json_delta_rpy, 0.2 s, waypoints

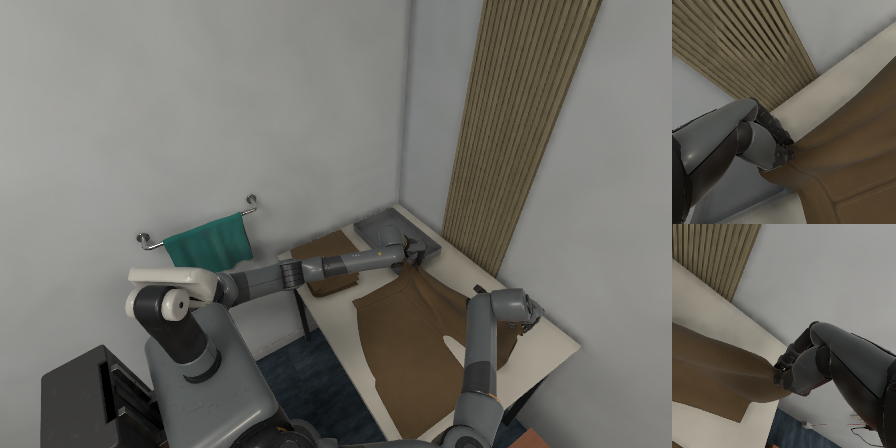R 781 -244 201, 4 -1 -100, 99 -10 4, 0, tips 16 36 124, 24 52 125, 6 51 125, -13 48 121. L 793 132 130, 8 -1 -100, -100 5 -8, 0, tips 17 -36 124, 24 -52 125, 6 -50 124, -13 -48 121. Base. Camera 118 -390 1034, 41 65 -64, 80 -59 -8

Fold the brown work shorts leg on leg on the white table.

{"right": {"position": {"x": 6.0, "y": -0.1, "z": 1.0}, "rotation": {"roll": 0.0, "pitch": -0.1, "yaw": -0.1}, "thumb": {"thumb_x": 5.3, "thumb_y": 37.5, "thumb_z": -19.0}, "index": {"index_x": -2.0, "index_y": -25.2, "index_z": -13.1}, "middle": {"middle_x": 0.0, "middle_y": -13.3, "middle_z": -7.4}, "ring": {"ring_x": 0.5, "ring_y": -0.1, "ring_z": 0.0}}, "left": {"position": {"x": 5.4, "y": 0.3, "z": 0.2}, "rotation": {"roll": 0.1, "pitch": -0.1, "yaw": 0.0}, "thumb": {"thumb_x": 5.9, "thumb_y": -37.2, "thumb_z": -19.3}, "index": {"index_x": -2.0, "index_y": 24.1, "index_z": -12.0}, "middle": {"middle_x": 0.0, "middle_y": 10.4, "middle_z": -6.1}, "ring": {"ring_x": -0.4, "ring_y": -0.3, "ring_z": -0.2}}, "base": {"forward": -5.6, "left": 0.0, "turn_left": 0.0}}
